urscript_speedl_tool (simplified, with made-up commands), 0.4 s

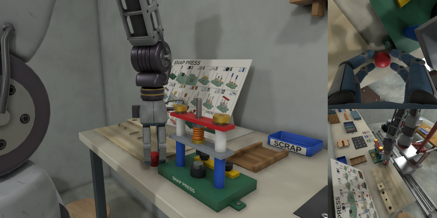R -31 254 574, 0 100 0, 8 0 -100, 38, tips 18 -27 147, 18 27 147, -18 27 146, -18 -27 147. Camera 1104, -1 22 97, 100 2 0

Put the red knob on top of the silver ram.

speedl(in_tool([0.000, 0.000, 0.000, 0.00, 0.00, 0.00]), a=5)
rq_move(202)
set_thumb([0.000, 0.018, 0.000])
set_index([0.000, -0.013, 0.000])
set_middle([0.000, -0.008, 0.000])
set_ring([0.000, 0.011, 0.000])
